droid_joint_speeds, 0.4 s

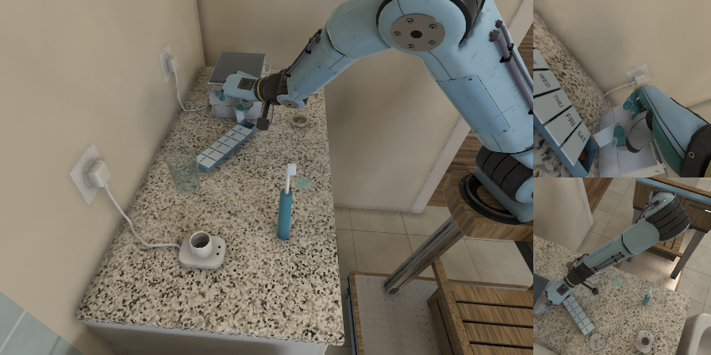R joints -17 43 -50 118 -9 -38 11, 863 -337 79, 34 -52 -78, 89 -8 45, 22, tips 16 21 107, 17 73 108, 6 43 74, -10 40 66, -22 39 59. Torso joints 560. Camera 697 429 563, 5 -70 -71, -100 -9 1

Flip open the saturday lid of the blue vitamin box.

[-0.09, -0.04, -0.04, 0.10, 0.05, -0.02, -0.04, 0.77, 0.000, 0.000, 0.000, 0.000, 0.000, 0.000, 0.000, 0.000, 0.000, 0.000, 0.000, 0.000, 0.000, 0.000, 0.000, 0.000]
